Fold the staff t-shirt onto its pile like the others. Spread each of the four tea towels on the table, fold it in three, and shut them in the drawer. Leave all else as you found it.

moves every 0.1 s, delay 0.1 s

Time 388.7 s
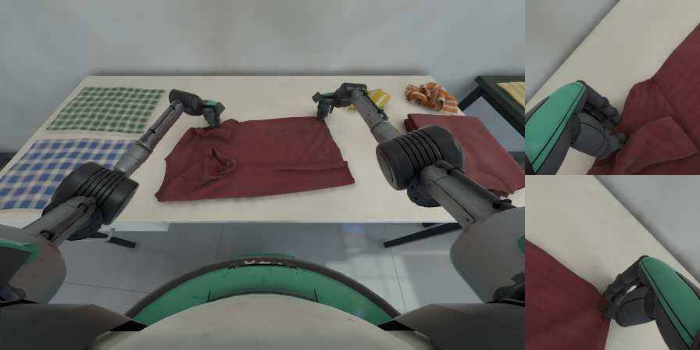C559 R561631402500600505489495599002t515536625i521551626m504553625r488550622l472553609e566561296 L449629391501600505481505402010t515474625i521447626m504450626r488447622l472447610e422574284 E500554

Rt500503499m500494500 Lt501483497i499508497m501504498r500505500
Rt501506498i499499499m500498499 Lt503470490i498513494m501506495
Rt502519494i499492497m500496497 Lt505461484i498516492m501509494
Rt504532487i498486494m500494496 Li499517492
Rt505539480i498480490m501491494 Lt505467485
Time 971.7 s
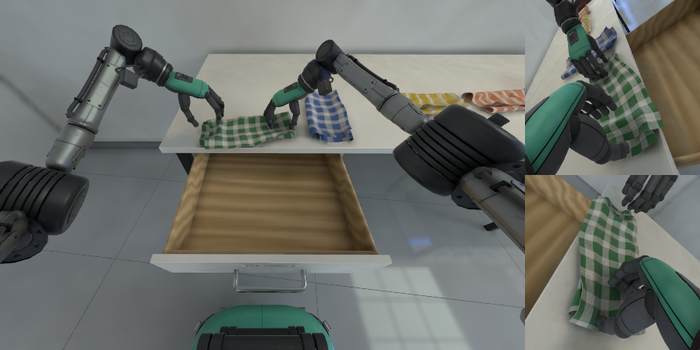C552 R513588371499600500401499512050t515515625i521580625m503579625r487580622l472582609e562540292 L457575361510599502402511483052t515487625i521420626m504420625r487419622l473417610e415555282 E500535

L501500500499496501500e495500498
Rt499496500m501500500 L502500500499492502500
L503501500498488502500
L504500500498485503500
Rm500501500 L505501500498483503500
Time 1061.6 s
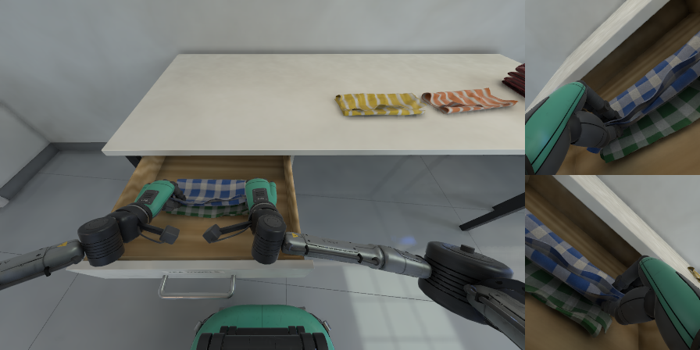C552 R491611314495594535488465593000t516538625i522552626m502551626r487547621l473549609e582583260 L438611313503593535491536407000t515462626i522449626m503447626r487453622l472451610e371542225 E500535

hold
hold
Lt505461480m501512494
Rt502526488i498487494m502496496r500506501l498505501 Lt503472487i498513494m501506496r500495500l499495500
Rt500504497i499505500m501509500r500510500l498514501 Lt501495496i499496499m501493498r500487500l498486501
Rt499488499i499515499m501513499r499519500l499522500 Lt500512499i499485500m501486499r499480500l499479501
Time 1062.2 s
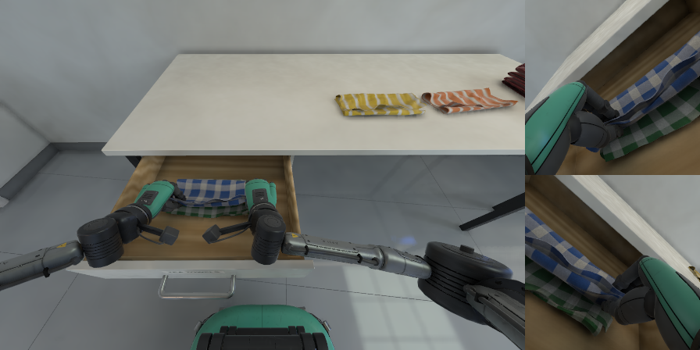C552 R491611314495594535488465593000t516540624i521554626m503554626r487552622l471555610e582583260 L438611313503593535491535407000t516461625i523447626m504445626r487448622l471445610e371542224 E500535

Rt499483501i500516500m501512499r500514500l500517499 Lt499516500i498483500m500485500r500486500l501485500
Rt499483502i500514499m501511500r501509500l501507499 Li498485499r501491500
Rt500493500i500505499r501506500l501503499 Lt500507500i499494499m500496500r501495500l501496499
Rt500499500 Lt500501500
Ri500499500m500501500
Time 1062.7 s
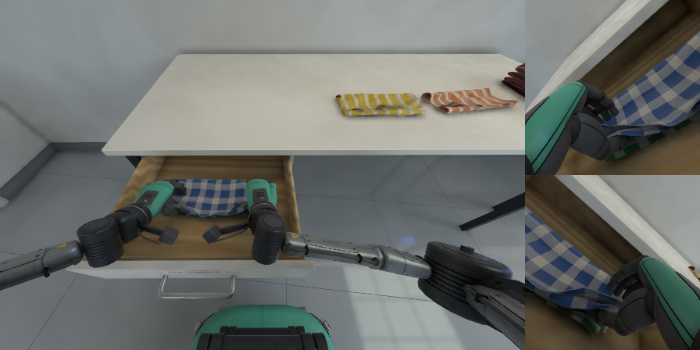C552 R492611314495594535488465593031t515523624i521570625m504569625r488568622l472571609e582583260 L438611313503593535491535407031t515476624i521430625m504430625r488431622l472429610e371542224 E500535

hold
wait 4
R500499499 L500499499
R500498497 L500498497499500500500
R500498494499500500500 L500498495498500500500
R500499492497500499500 L501498492497500501500
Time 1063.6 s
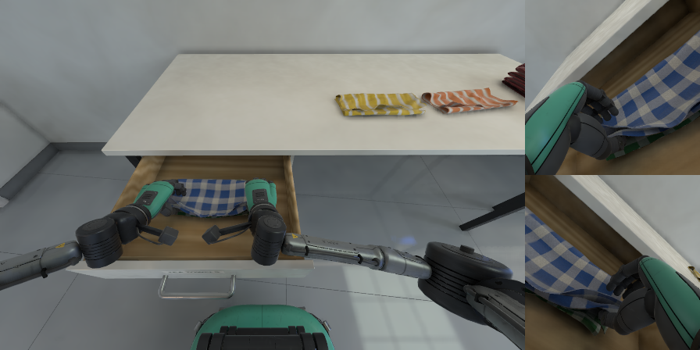C552 R491611313495594534488465593031t515524625i521569625m504570625r488570622l472572609e582583260 L438611312503594534491534407030t515476625i521430625m504430625r488430622l472428610e371540224 E500535

R500499490495500499500 L501499490495500501500
R500499489493500499500 L501499489493500501500
R500499488493500499500e498499502 L500499489493500500500
R500499488493500499500 L500499488493500500500
R500499488493500499500 L500500488493500501500
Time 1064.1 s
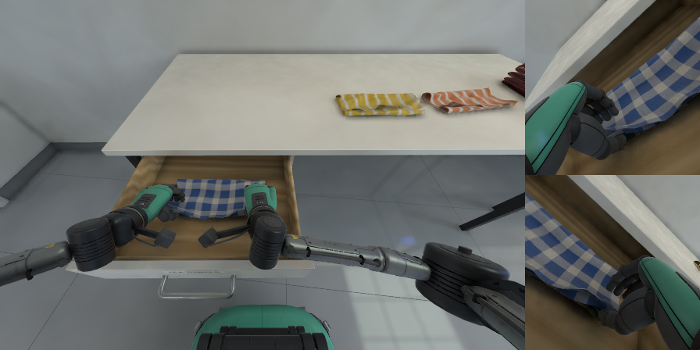C552 R492611308497597525488474596031t515524625i521569625m504570625r488570622l472572609e581584260 L438611307503597525491525404030t515476625i521430625m504430625r488430622l472428610e371537224 E500535

R500499489492500499500 L500499488492500501500
R500500489492500499500 L501499489492500501500
R500499489492500499500 L500499490492500501500
R500500490493500499500 L501500490493500501500
R500500492494500499500 L500499491494500500500
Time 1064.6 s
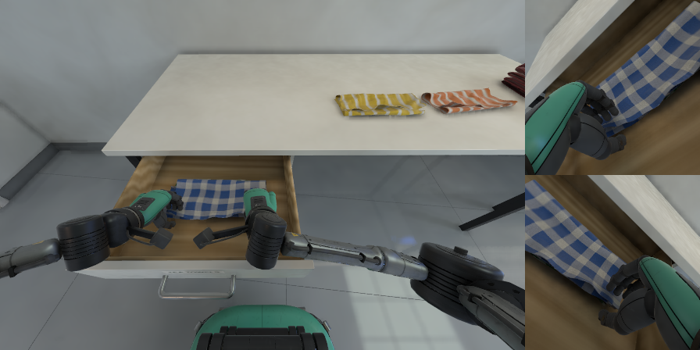C552 R492611302498599512488488598031t515524625i521569625m504570625r488570622l472572609e579584260 L438611301501599512491512401030t515476625i521430625m504430625r488430622l472428610e370533225 E500535

R500500495495500499500 L501499494495500500500
R500499497 L500499497
L500500499498500500500
hold
hold
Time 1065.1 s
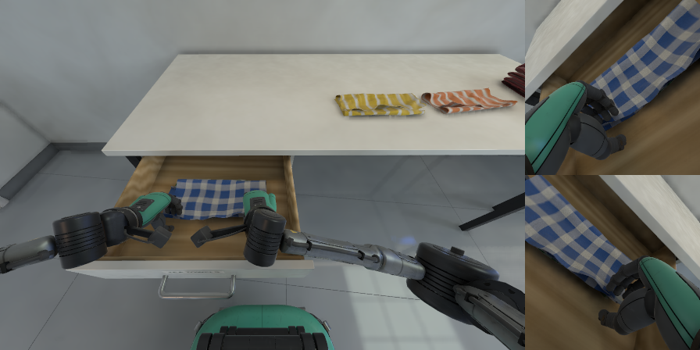C552 R492611300499600506487494599031t515524625i521569625m504570625r488570622l472572609e578585260 L438611299501600506490506401030t515476625i521430625m504430625r488430622l472428610e370532225 E500535

hold
R498498501499501500500 L502497501
R497495502 L503495503
R495492506498500500500 L505492506499500500500
R494490510498500500500 L506491510498500500500
R495493516498500500500 L505493516498500501500
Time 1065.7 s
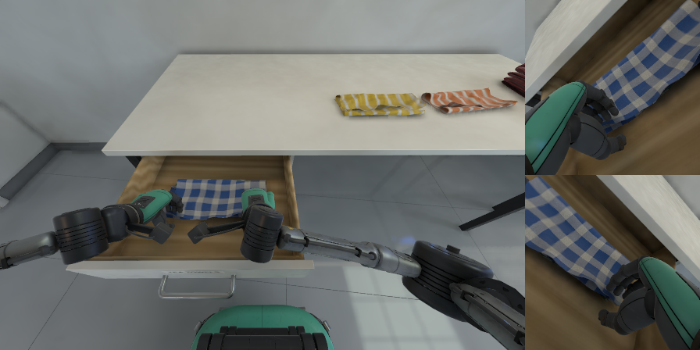C552 R490609301500600504488496599031t515524625i521569625m504570625r488570622l472572609e575585262 L439609300501600505491505401030t515476625i521430625m504430625r488430622l472428610e371536225 E500535

R498497520e497494510 L502498520
R499501521 L501502520499500500500
R500503519 L500504518
R500508511 L500507511
R501511504 L500511504
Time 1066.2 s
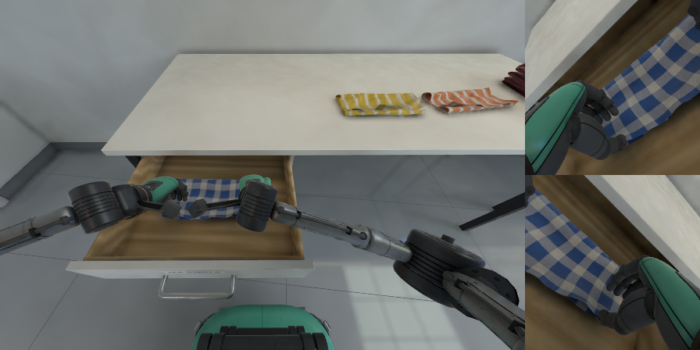C552 R489608310500600503488497599031t515524625i521569625m504570625r488570622l472572609e574583265 L440608309500600502491502400030t515476625i521430625m504430625r488430622l472428610e373548228 E500535

R500511500 L500511500
R500508499 L500508499
R500505499 L500504500
hold
L500500500
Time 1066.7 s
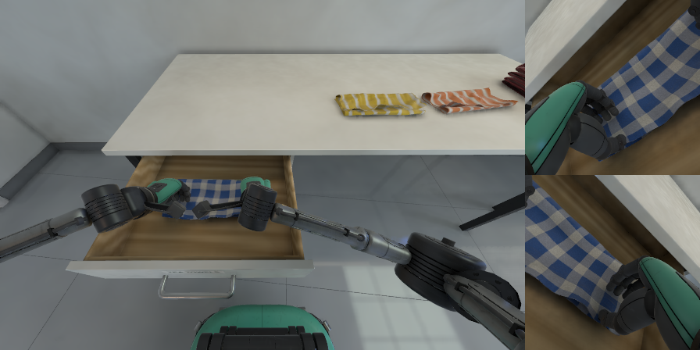C552 R489613311500600503488497599031t515524625i521569625m504570625r488570622l472572609e574584264 L440613310500600503490503400030t515476625i521430625m504430625r488430622l472428610e374550228 E500535

R500499500
hold
hold
hold
R499499500
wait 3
R500500499 L500500500
R500502499 L500501500
R501504499 L500503500
